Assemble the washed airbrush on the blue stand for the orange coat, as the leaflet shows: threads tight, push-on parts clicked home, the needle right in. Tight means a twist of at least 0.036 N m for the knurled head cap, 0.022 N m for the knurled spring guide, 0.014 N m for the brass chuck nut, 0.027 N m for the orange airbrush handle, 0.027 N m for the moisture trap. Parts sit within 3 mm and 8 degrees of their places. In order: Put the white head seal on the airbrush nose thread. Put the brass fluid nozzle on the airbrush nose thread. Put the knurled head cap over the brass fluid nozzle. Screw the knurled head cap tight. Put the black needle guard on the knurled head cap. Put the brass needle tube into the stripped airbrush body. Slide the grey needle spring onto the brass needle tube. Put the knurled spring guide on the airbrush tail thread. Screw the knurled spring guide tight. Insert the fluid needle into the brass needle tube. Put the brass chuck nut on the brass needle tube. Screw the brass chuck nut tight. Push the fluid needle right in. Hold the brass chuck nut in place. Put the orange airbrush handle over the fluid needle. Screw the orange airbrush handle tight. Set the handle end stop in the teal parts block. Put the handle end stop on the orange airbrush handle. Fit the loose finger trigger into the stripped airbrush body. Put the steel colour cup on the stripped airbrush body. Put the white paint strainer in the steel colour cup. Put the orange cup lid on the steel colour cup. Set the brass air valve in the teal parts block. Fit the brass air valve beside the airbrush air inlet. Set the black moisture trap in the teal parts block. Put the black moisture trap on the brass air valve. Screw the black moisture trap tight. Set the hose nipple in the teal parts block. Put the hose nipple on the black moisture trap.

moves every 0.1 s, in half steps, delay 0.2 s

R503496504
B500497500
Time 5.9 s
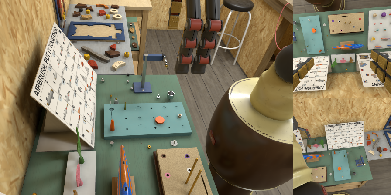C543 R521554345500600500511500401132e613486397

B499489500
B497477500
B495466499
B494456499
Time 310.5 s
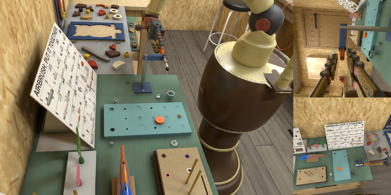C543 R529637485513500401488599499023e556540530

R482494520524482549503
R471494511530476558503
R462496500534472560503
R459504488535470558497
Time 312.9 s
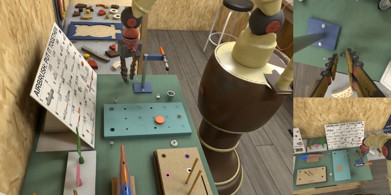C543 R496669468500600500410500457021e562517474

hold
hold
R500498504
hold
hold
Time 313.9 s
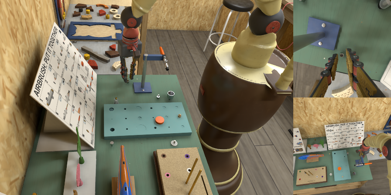C543 R496669469500600500410500457021e561517474

R501510503
hold
R502498501
R502498501500500500485
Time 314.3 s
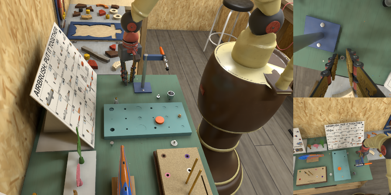C543 R497674469500600500410500457021e559520474

hold
hold
hold
hold
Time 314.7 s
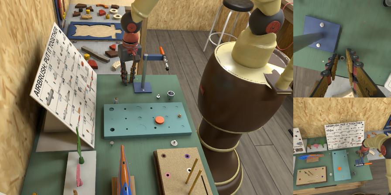C543 R497674469500600500410500457021e559520474

hold
hold
hold
hold
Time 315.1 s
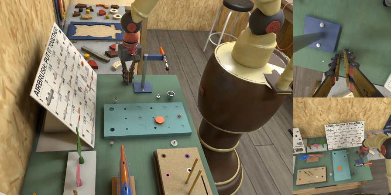C543 R497674469500600500410500457008e559520474

hold
hold
hold
R504478502
R503460504498500499500
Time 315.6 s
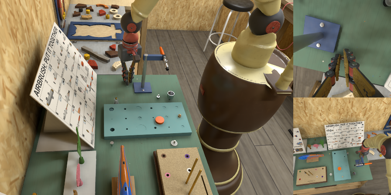C543 R497674469500600500410500457008e559520474

R505454504490502498500
R509462509478504494500
R520468518465508490500
R530466530458508487500
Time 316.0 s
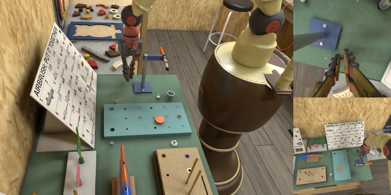C543 R497667469501600496409499458008e562517475

R546462539451508486500
R554456545447508486497
R558454545444508487497
R558450542446508488497
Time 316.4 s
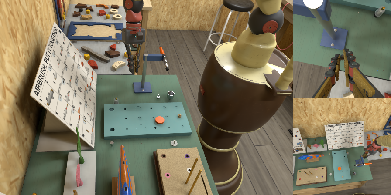C543 R504661475509594467407496463008e564515487

R553450538446508488500
R548448534445506490497
R545450532445504490497
R543452531445504490497
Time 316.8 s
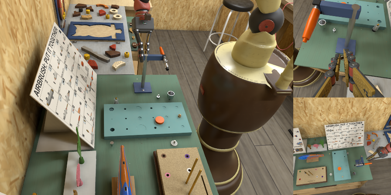C543 R515651483512574434405491471008e567516503

R542456533445504490497
R539460534445504490497
R535466529444502492497
R531474523446502492497
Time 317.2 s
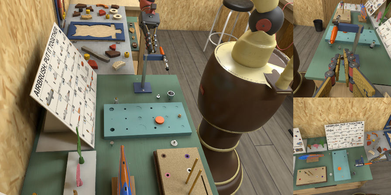C543 R523642490513545411403487479008e565523518

R524482511451502492497
R518488500457502493500
R512492484469500495500
R510496474484500497500
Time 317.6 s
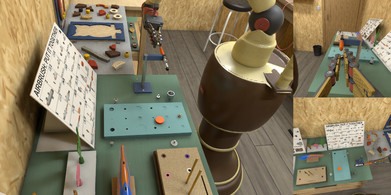C543 R527637495513515402402486485008e561537531

R507496479
R505498489
R503498499
hold
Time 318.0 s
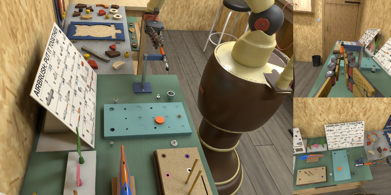C543 R529637491513500401402486487008e558543532

hold
hold
hold
R503496493
hold
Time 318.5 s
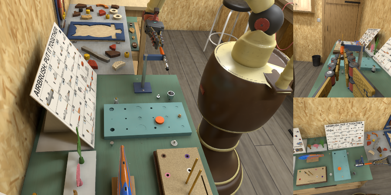C543 R529637491513500401402486487008e558543532

hold
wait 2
R502498496
R503498493
R504496491
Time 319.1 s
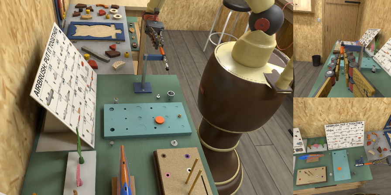C543 R529637491513500401402486487008e558543532

R504496491
R504496491
R503498493
R503496493
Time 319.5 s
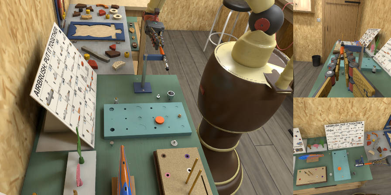C543 R529637489513500401402486487008e558542531

R503496493
R503496493
R502496490498500499497
R503496488498500499497
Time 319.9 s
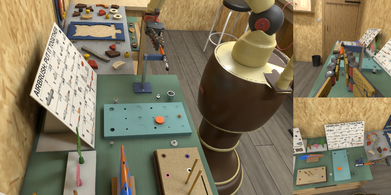C543 R529637488513500401402486487008e558542531

R502496496500500500497
R504496497502500501497
R504496497500500500497
hold
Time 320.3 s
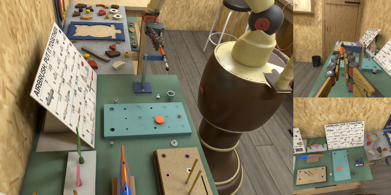C543 R529637488513500401402486487008e558542531

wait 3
R503498495
R503498493
hold
hold
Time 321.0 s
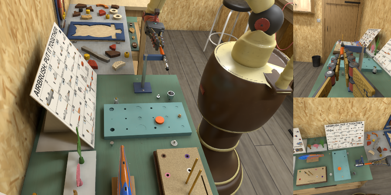C543 R529637488513500401402487487008e558542531

R503496493500500500497
R502498492500500500497
R503498493500500500497
R503498493500500500497
R506498492500500500497
R506498492500500500497
R506496492500500500497
R505494494502500501497
R503494493500500500497
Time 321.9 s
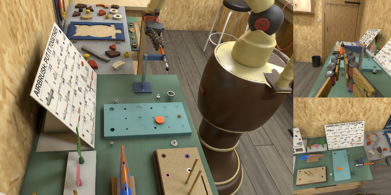C543 R529637488513499401402486487008e558542531

R504494491500500500497
R502494492500500500497
R502496492
R500498491498500499497
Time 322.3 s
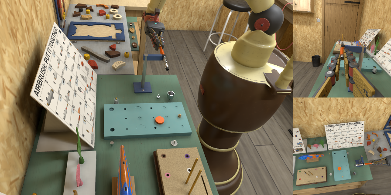C543 R529637488513500401402486487008e558542531

R499500493498500499497
R500500491500500500497
R502502492
R503502493500500500497
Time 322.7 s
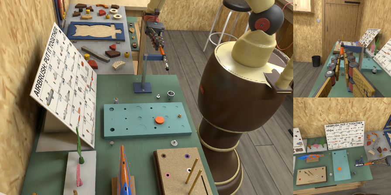C543 R529637488513500401402487487008e558542531

R503502493500500500497
R506500492500500500497
R510500493502502501497
R510498493500500500497
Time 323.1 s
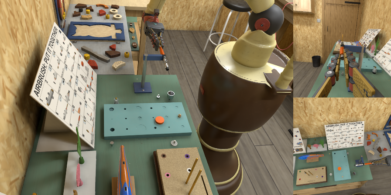C543 R529637488513499401402486487008e557543531

R510496493500500500497
R510494493500500500497
R511492492500500500497
R510490493500498500497
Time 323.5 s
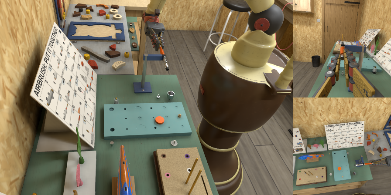C543 R530637488513500401402486487008e558542531

R506490492500498500497
R502492492
R500492491
R497494492
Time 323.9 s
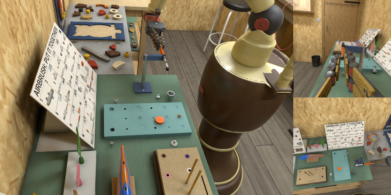C543 R530637488513500401402486488008e559541531

R495494491
R495496491
R495498491
R495500491
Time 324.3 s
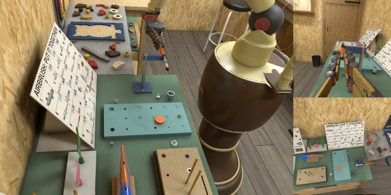C543 R530636488513500401402486487008e558541531

R497502492
hold
hold
R503502493
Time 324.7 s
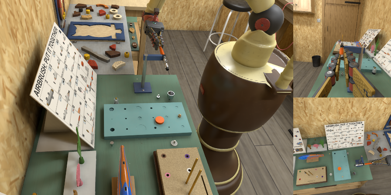C543 R529636488513500401402486487008e557542530

R503504493
hold
hold
R506502492
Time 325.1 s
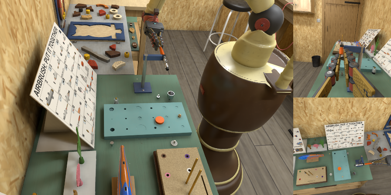C543 R529637488513500401402486487008e557543531

R508502493
R508502493
R508500493
R510500493
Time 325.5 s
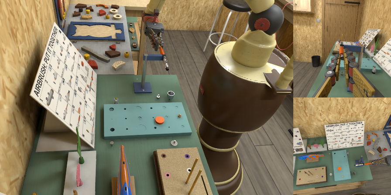C543 R529637488513499401402486487008e557543531

R511500494
R512498493
hold
R508494493
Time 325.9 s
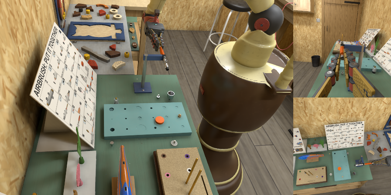C543 R529638488513500401402486488008e558543531

R508492493
R510492493
hold
R506492492
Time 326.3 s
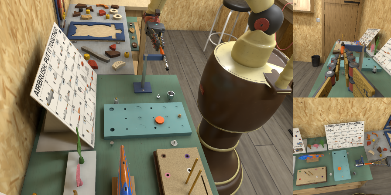C543 R530637488512500401402486488008e558542531

hold
hold
R502492492
hold
